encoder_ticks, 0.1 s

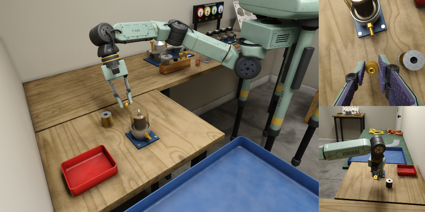R joints 31 113 -93 64 -47 95 -60, 800 112 80, -17 31 -94, 98 14 -13, 25. Torso joints 577. Base. Camera 789 769 463, -15 -83 -54, -98 21 -5
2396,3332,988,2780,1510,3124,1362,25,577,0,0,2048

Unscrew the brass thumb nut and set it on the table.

2426,3339,967,2816,1566,3081,1320,19,577,0,0,2048
